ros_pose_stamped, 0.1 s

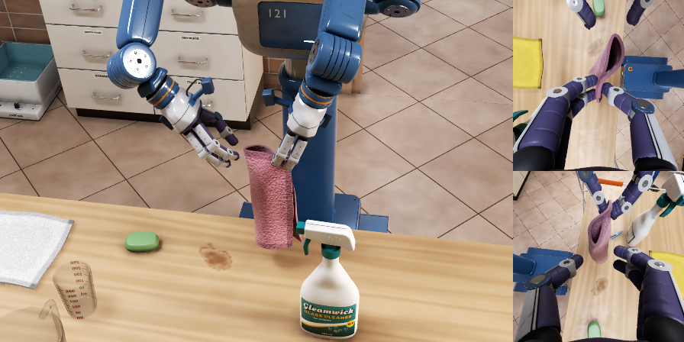R 587 -59 273, -1 70 -72, 99 13 11, 44, tips 0 -31 145, 12 30 147, -12 30 147. L 599 46 272, 1 -38 -93, -100 -1 -1, 2, tips 0 12 146, 12 -9 148, -12 -7 148. Camera 1586 227 1113, -73 -17 -66, -19 98 -5
right_pose: {position: {x: 0.5871, y: -0.0586, z: 0.2728}, orientation: {x: -0.596, y: -0.710, z: -0.285, w: 0.244}}
right_gripper: {position: 0.0437}
right_thumb: {thumb_x: 0.0000, thumb_y: -0.0311, thumb_z: 0.1453}
right_index: {index_x: 0.0115, index_y: 0.0298, index_z: 0.1465}
right_middle: {middle_x: -0.0115, middle_y: 0.0296, middle_z: 0.1466}
left_pose: {position: {x: 0.5987, y: 0.0461, z: 0.2717}, orientation: {x: 0.695, y: -0.693, z: 0.138, w: 0.132}}
left_gripper: {position: 0.0023}
left_thumb: {thumb_x: 0.0000, thumb_y: 0.0118, thumb_z: 0.1462}
left_index: {index_x: 0.0115, index_y: -0.0085, index_z: 0.1482}
left_middle: {middle_x: -0.0115, middle_y: -0.0067, middle_z: 0.1475}

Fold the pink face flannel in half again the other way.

right_pose: {position: {x: 0.5851, y: -0.0456, z: 0.2804}, orientation: {x: -0.632, y: -0.684, z: -0.258, w: 0.257}}
right_gripper: {position: 0.0438}
right_thumb: {thumb_x: 0.0000, thumb_y: -0.0312, thumb_z: 0.1453}
right_index: {index_x: 0.0115, index_y: 0.0300, index_z: 0.1465}
left_pose: {position: {x: 0.5988, y: 0.0461, z: 0.2717}, orientation: {x: 0.695, y: -0.693, z: 0.139, w: 0.133}}
left_gripper: {position: 0.0000}
left_thumb: {thumb_x: 0.0000, thumb_y: 0.0019, thumb_z: 0.1424}
left_index: {index_x: 0.0115, index_y: 0.0005, index_z: 0.1445}
left_middle: {middle_x: -0.0115, middle_y: 0.0010, middle_z: 0.1441}
